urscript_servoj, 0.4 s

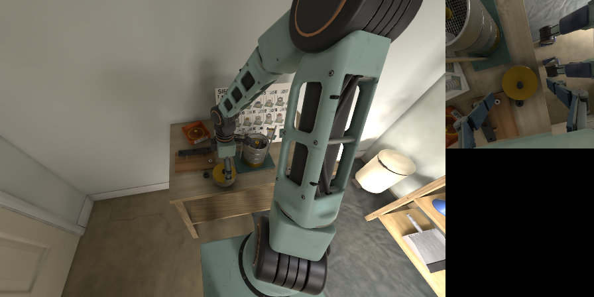R joints 23 25 34 129 -25 33 -61, 393 44 93, -1 0 -100, -100 -1 1, 125. Torso joints 340. Base. Head -10 50. Camera -4 122 692, 63 -11 -77, -17 -98 0
servoj([0.3958, 0.4317, 0.5861, 2.2443, -0.4357, 0.5834, -1.0614])
rq_move(23)
set_torso([0.340])
set_base([0.000, 0.000, 0.0000])
set_head([-0.1741, 0.8719])

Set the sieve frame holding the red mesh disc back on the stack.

servoj([0.3542, 0.4741, 0.5407, 2.2545, -0.4883, 0.5280, -1.0139])
set_base([0.000, 0.000, 0.0002])
